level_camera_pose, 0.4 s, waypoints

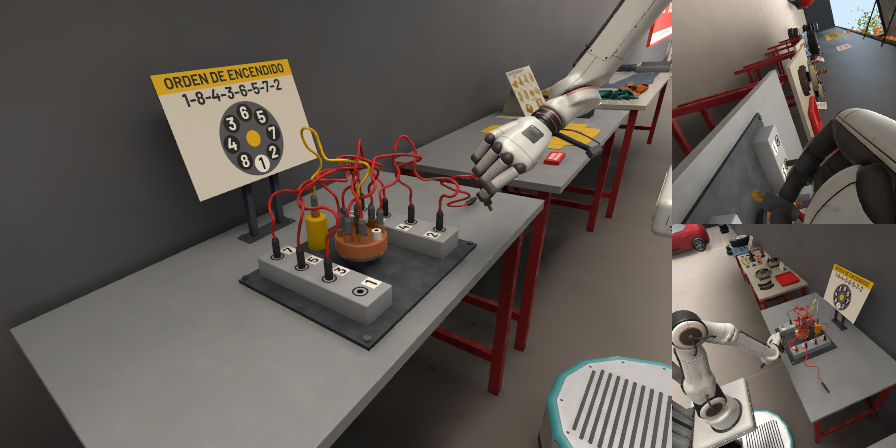R 295 346 823, -57 79 20, -54 -18 -82, 1, tips 26 50 153, 26 80 156, 9 64 88, -14 61 79, -32 60 72. Base. Camera 1328, -3 43 90, 100 7 0
R574587456443579520446482418001t500500500i500500500m500500500r500500500l500500500 B500500500

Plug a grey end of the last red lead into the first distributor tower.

R551586444428561534447484416000t503527486i506474482r500500499
